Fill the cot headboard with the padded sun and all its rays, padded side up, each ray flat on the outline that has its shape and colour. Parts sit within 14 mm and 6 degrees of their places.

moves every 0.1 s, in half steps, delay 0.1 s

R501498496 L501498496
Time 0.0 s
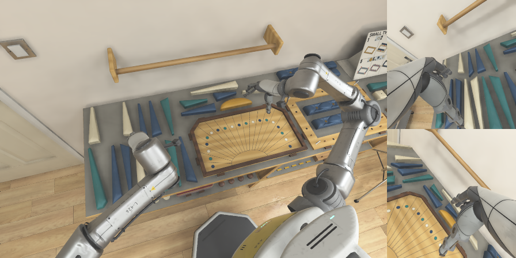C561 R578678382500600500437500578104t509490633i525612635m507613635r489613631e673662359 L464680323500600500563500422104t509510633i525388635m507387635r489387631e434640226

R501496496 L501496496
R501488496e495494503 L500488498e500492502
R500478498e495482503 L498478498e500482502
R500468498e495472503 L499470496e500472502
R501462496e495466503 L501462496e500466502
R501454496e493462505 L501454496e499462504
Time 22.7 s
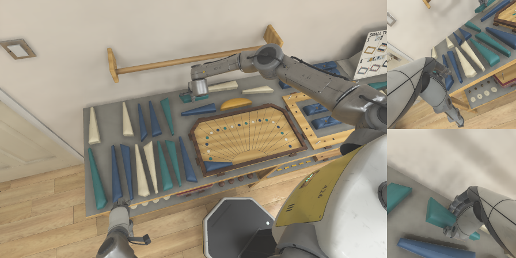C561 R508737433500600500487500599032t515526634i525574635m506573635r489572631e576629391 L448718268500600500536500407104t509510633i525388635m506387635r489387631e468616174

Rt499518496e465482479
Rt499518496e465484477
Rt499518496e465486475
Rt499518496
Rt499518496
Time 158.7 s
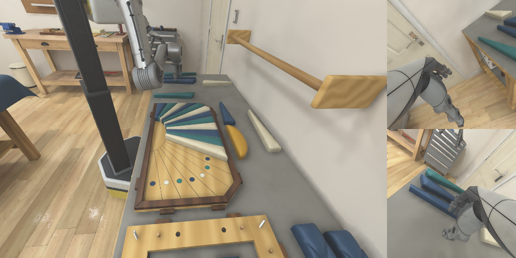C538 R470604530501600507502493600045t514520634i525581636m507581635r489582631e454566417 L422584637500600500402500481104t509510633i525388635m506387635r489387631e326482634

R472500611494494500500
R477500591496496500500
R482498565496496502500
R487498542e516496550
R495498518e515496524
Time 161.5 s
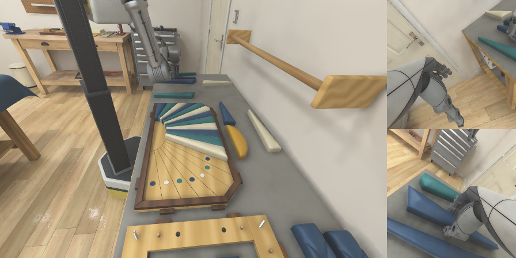C538 R464616560500600500496500600031t514525634i525572636m506572636r489572631e458570449 L422584637500600500402500481104t509510633i525388635m506387635r489387631e326482634

R500496498t502517496i499493498m500498498r500499500
R498482498t502521494i499490497m500495498r500498500
R500464496t502519495
R502444486500506498500t501518495i499489497r500497499
R505434470498514500500t501518495
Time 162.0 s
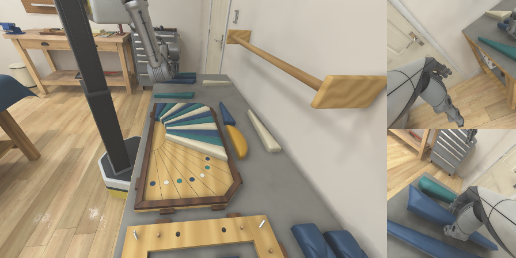C538 R464612560500600500497500600028t515528634i525572635m506572635r489572631e458570449 L422584637500600500402500481104t509510633i525388635m506387635r489387631e326482634

R514448430496536500500t501518495
R525472391492556500500t501518495
R528488367490568502500t501518495
R531494359490572502500t501518495
R531498359490572504500t501518495
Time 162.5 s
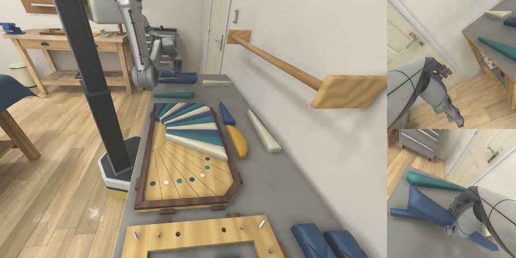C538 R469602536497600496539505592028t515528634i525572635m506572635r489572631e444572435 L422584637500600500402500481104t509510633i525388635m506387635r489387631e326482633

R532498361490572504500t501518495
R534498361490574504500t501518495
R533498359492574506500t501518495
R531498355492574506500t501518495e427476458
R531498357494572506500t501518495e454474451
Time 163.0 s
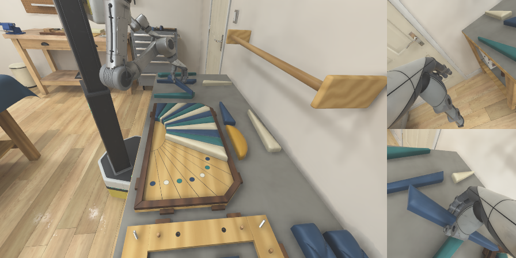C538 R477601500487599495587514548028t515528634i525572635m506572635r489572631e418568419 L422584637500600500402500481104t509510633i525388635m506387635r489387631e326482634

R533498357494572508500t501518495e461476459
R533498355496572510500t501518495e455480477
R531498355496572508500t501518495e459482481
R529500355498574508500t501518495e479480469
R531498355500574508500t501518495e487484472
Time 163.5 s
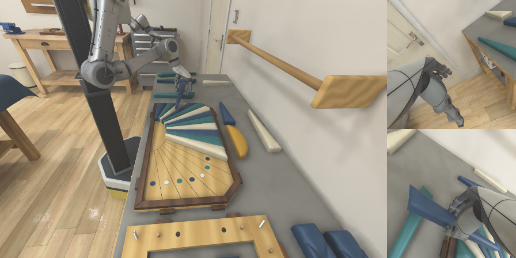C538 R485601463478597505596522485028t515528634i525572635m506572635r489572631e406562409 L422584637500600500402500481104t509510633i525388635m506387635r489387631e326482634

R533498353500574508500t501518495e488492490
R531500353500572508500t501518495e492496500
R529500355502572508500t501518495e505492482
R527500355504574506500t501518495e515490472
R527500353504574504500t500518495e521498481
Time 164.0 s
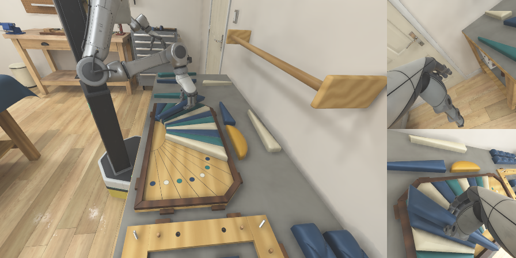C538 R493601426480595524564531430028t515528634i525572635m506572635r489572631e404558404 L422584637500600500402500481104t509510633i525388635m506387635r489387631e326482634

R529500351504572504500t500518495e528506495
R527500353506572504500t500518495e538510499
R527500355506574502500t500518495e546508497
R525500357506574502500t500518495e554508492
R523500359506572500500t500518495e560504488
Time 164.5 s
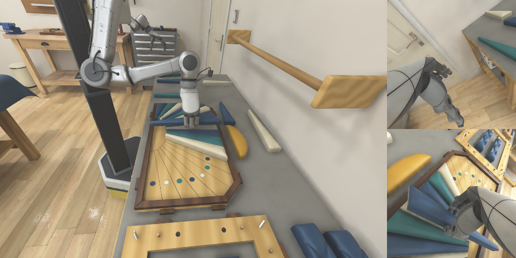C538 R501601389498592539507539408028t515528634i525572635m506572635r489572631e412559401 L422584637500600500402500481104t509510633i525388635m506387635r489387631e326482634

R522500363506570500500t500518495e564500484
R520500381506560498500t500518495e559496482
R517500401504550498500t500518495
R512500428500538498500t500518495
R506500452500526500500t500518495
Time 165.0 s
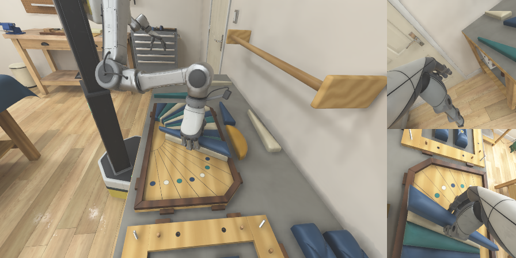C538 R507601359521589541460546421028t515528634i525572635m506572635r489572631e427559397 L422584637500600500402500481104t509510633i525388635m506387635r489387631e326482634

R503500474500514500500t500518495
R500498490498506500500t500518495
Rt500518495
Rt500518495
Rt500518495
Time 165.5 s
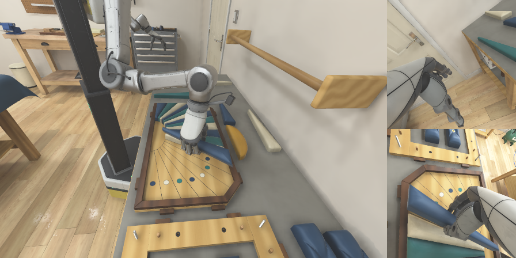C538 R508601354524589539452546425028t515528634i525572635m506572635r489572631e431558396 L422584637500600500402500481104t509510633i525388635m506387635r489387631e326482634

Rt500518495
R498508498500498500500t500518495
R494522500498496498500t500518495
R492534500496496498500t500518495r500497499
R494538500t500518496
R500534500500500500500t500518496
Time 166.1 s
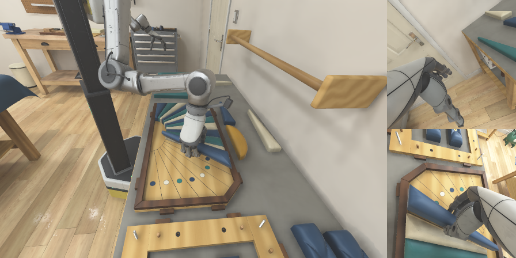C538 R508605354524589538454545423028t515528634i525572635m506572635r489572631e429559397 L422584637500600500402500481104t509510633i525388635m506387635r489387631e326482634

R502528500t500518495
R502520498t500509498i500495499m500498500r500499500
R502514498t500500499i500501500m500500501r500500501
Rm500501500r500501500
Rt500499500
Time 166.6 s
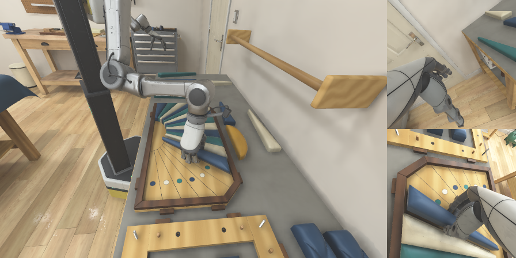C538 R508612354524589538454545423029t515527634i525572635m506573636r489572631e430560399 L422584637500600500402500481104t509510633i525388635m506387635r489387631e326482634

R498496498i500501500m500501499r500501499
R500494498502502498500t500499500i500501500m500501500r500502500
R500492498506506498500t499496500i500505500m500505500r500505500
R500494498506508498500i500505500m500506500r500506500
R502494498506510498500r500505500
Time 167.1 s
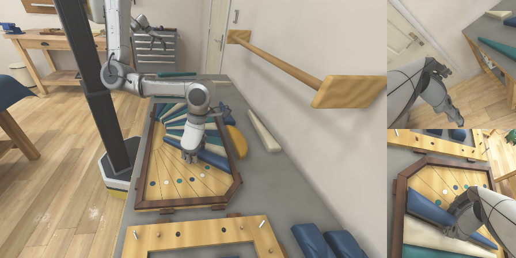C538 R508612354525589539453546425034t514525634i525575635m507575635r488575631e431560399 L422584637500600500402500481104t509510633i525388635m506387635r489387631e326482634

R504494500506510498500i500502500
R506494502504506498500
R508496506
R508498508
R508500506
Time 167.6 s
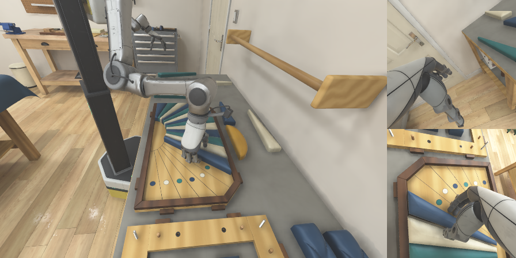C538 R510610355529587540450550430042t514522634i525580635m507580635r488580631e433561399 L422584637500600500402500481104t509510633i525388635m506387635r489387631e326482634

R506500502e502498494
hold
hold
hold
hold
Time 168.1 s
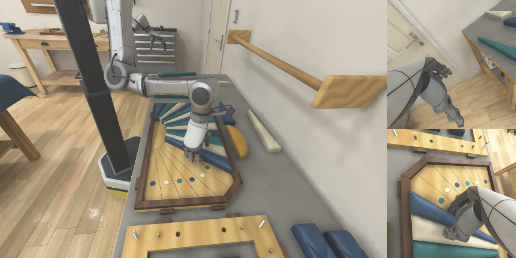C538 R512610356529587540450550429042t514522634i525580635m507580635r488580631e433560399 L422584637500600500402500481104t509510633i525388635m506387635r489387631e326482634

hold
R496500500
hold
R498500500
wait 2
R498484498
R496466500500498500500
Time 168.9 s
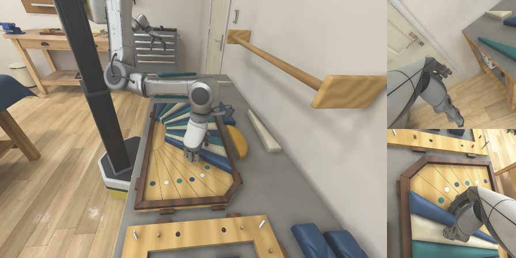C538 R511610356529587540450550429042t514522634i525580635m507580635r488580631e433561399 L422584637500600500402500481104t509510633i525388635m506387635r489387631e326482634

R493454516500490500500
R487452540498476502500i500501500r500501500
R482466577496460502500
R477482607494444502500
R474494625494436504500e438502516
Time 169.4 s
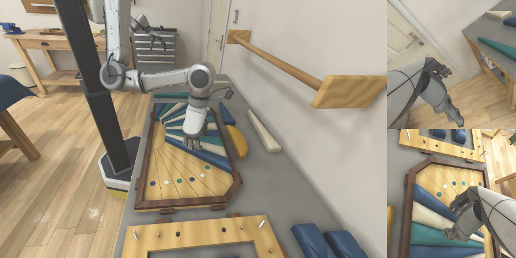C538 R509600365522588542462548421042t514522634i525580635m507580635r488581631e428561400 L422584637500600500402500481104t509510633i525388635m506387635r489387631e326482634

R474498631494434502500t500499500m500501500e440498512
R474502631494432500500e446498512
R472504633494432500500e452498512
R472502633494434500500e460496507
R472502635496434498500i500501500r500501500
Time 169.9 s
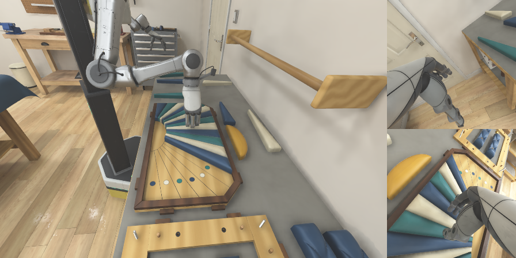C538 R502600399495592539513540409044t514521634i525581635m507581635r488581631e414561403 L422584637500600500402500481104t509510633i525388635m506387635r489387631e326482634

R472504633496432496500
R472504635496432496500
R470502635496434496500e498498498
R470502635496434494500t500499500m500501500e510500496
R470502633498432494500e518504499
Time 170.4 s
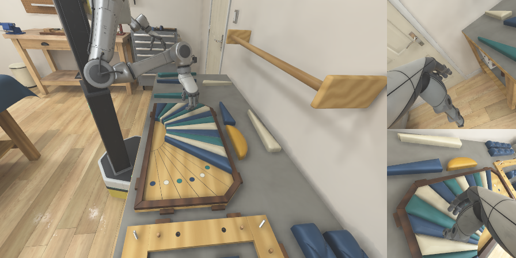C538 R494600434478595524564532431044t514521634i525581635m507581635r488582631e409560405 L422584637500600500402500481104t509510633i525388635m506387635r489387631e326482634

R470504633500432494500e528510505
R470502635500432494500e538514511
R468502635500434492500e545516517
R468502635502434492500e551518522
R468504633504432494500r500501500e557520528
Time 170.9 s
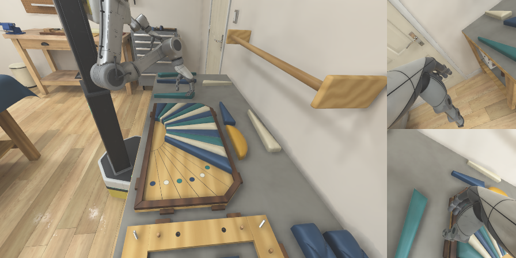C538 R486601470476597504595525480046t514520634i525581635m507582635r488582631e417563407 L422584637500600500402500481104t509510633i525388635m506387635r489387631e326482634

R468504633504432494500e563520536
R468502631504434492500e567520544
R468502631506434492500e570518550
R468502631506432494500e572516556
R468502631508432494500e576510564
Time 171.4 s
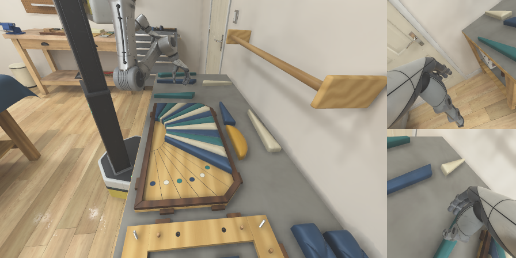C538 R478602505484598492591518538046t514520634i525581635m507582635r488583631e434569418 L422584637500600500402500481104t509510633i525388635m506387635r489387631e326482634

R466502631508434496500e576506568
R466502629510434496500e578502574
R468500629510432496500
R468500629510432498500
R468500629512434498500
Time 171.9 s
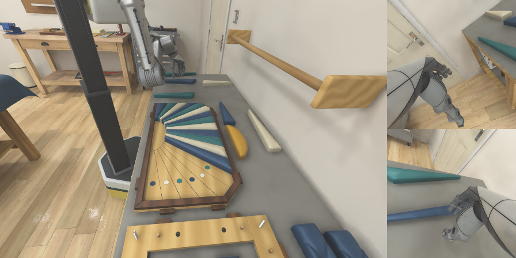C538 R470603540495599491552510585046t514520634i525581635m507582635r488583631e455570437 L422584637500600500402500481104t509510633i525388635m506387635r489387631e326482634

R470500627512436500500
R472500619510438500500
R475500605510446502500
R481500585510456502500
R486498562508466502500
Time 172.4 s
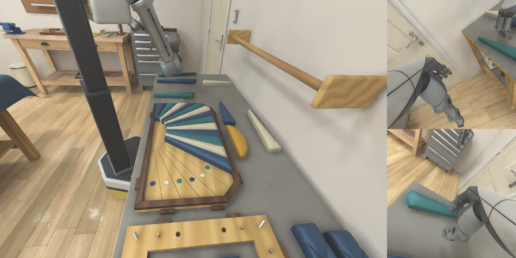C538 R463603572501600496499504600046t514520634i525581635m507582635r488583631e473564463 L422584637500600500402500481104t509510633i525388635m506387635r489387631e326482633

R491498540506478502500
R497498518504488502500
R498498504
hold
hold
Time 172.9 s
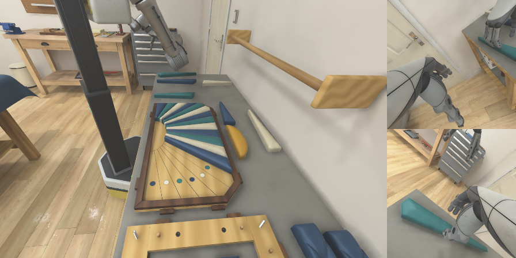C538 R461603582500600500480500598046t514520634i525581635m507582635r488583631e478559471 L422584637500600500402500481104t509510633i525388635m506387635r489387631e326482633

hold
hold
R502498496
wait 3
R500510498t500501500i500499500m500499500r500499500
R500524500t500502500i500498500m500498500
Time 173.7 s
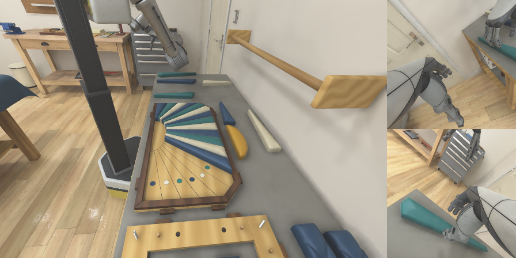C538 R461603582500600500480500598046t514520634i525581635m507582635r488583631e478559471 L422584637500600500402500481104t509510633i525388635m506387635r489387631e326482633

R500538500i500499500m500499500r500497500
R498546498t500507499i500496499m500498499r500494500
R498544498t500502500i500497500m500497500r500498500
R500534498t501504500i500496500m500495500r500497500
R500520496t500503501i500496501r500496500
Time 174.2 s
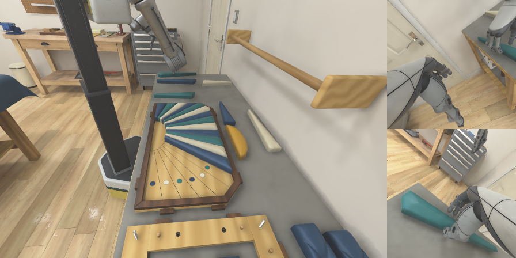C538 R461614583500600500480500598037t514525634i525578635m507579635r488578631e475561471 L422584637500600500402500481104t509510633i525388635m506387635r489387631e326482633

R500508496t500499500i500495500m500495500
Ri500495500m500496500r500496500
Ri500500499m500495500r500496500
Ri500501500m500495500r500496500
Ri500502500m500498500r500496500
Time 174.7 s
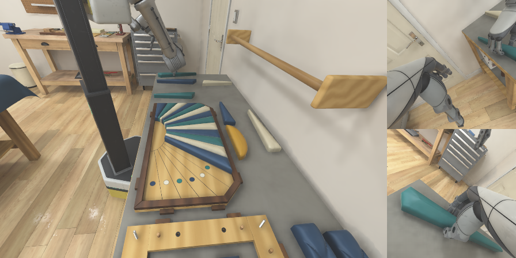C538 R461616583500600500480500598034t514523634i525573635m507573635r488573631e474561471 L422584637500600500402500481104t509510633i525388635m506387635r489387631e326482633

Rt501508499i499495500r500496500
Rt501516497i499491498m500499499r500499500
R500496498t502521495i499489497m500497498r500498500
R500482498t502519495m500496498r500497499
R500464496500502500500t501519496i499490497m500494498
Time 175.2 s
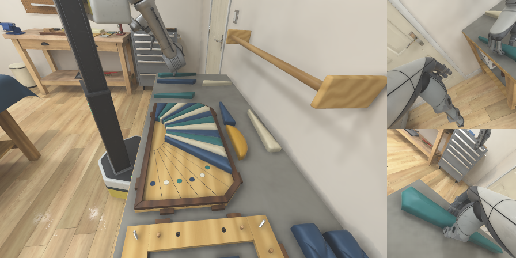C538 R461616583500600500480500598030t514525634i525571635m507572635r488571632e474561471 L422584637500600500402500481104t509510633i525388635m506387635r489387631e326482633

R502442486500506500500t501518496i499489497r500496499
R505432468498514500500t501518496
R512450428496534500500t501519496
R520474389494552500500t501519496
R526490365492564500500t501519496i499490498
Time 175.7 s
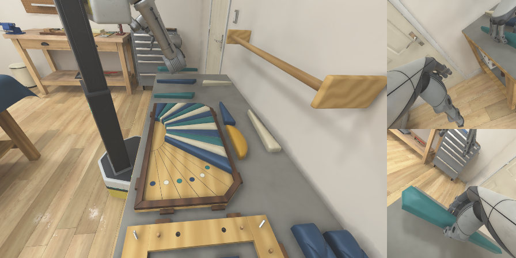C538 R462604576500600499493501600030t514525634i525571635m507571635r488571632e474563464 L422584637500600500402500481104t509510633i525388635m506387635r489387631e326482633

R527494359490568500500t501519495
R527498357490568502500t501519495e425520398
R529498359490568502500t501519495i499490497e425512404
R529498359490568502500t501519495e419506411
R527500357492568504500t501519495e415500417
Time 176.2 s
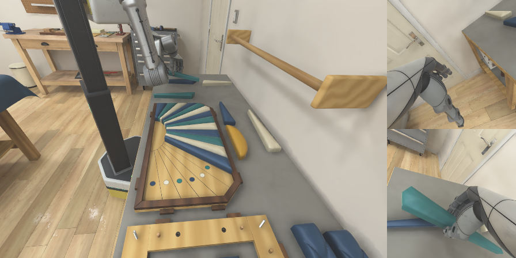C538 R470602539495600494551507586030t514525634i525571636m507571635r488571632e454570435 L422584637500600500402500481104t509510633i525388635m506387635r489387631e326482633

R527500357492568504500t501519495e415492423
R529498355492568504500t501519495e418486431
R529498357492568506500t501519495e420482437
R527498357494568506500t501519495e422480444
R527498355494568506500t501519495e424476448
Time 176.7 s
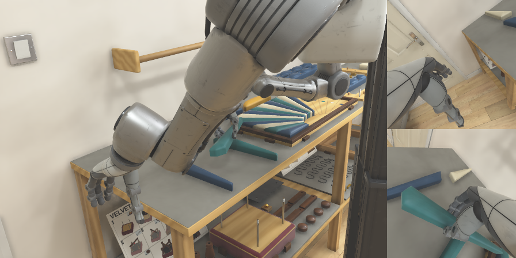C522 R522627541513599492411515544030t514525634i525571635m507571635r488571632e618593564 L454610412500600500578500437104t509510633i525388635m506387635r489387631e519508341

R593500617498570493500t501519495e580474474
R592500616496568492500t501519495r500496499e571474472
R595500616495568493500t501519495e561476472
R593500614497568495500t501519495e551478471
R593500614497568495500t501519495e541482474
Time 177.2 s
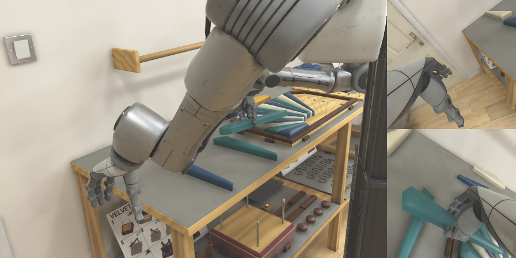C522 R545627571510597479454523586030t514525634i525571635m507571635r488571632e639586558 L454610412500600500578500437104t509510633i525388635m506387635r489387631e519508341

R596500614495568496500t501519495e531484476
R596500614494570498500t501519495e521490481
R596500614494570498500t501519495e510496487
R596502614496568499500t501519495e501500496
R596502614496568499500t501519495e496502505
